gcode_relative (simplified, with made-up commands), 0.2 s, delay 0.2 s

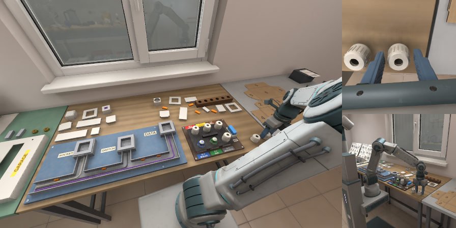R 213 -455 31, 0 0 -100, 6 -100 0, 45. Base. Camera 1 124 550, 68 -22 -70, -31 -95 0

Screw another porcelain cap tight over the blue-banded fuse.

G91 G1 X0.0 Y0.0 Z0.0 A0.0 B0.0 C0.0 S0.4
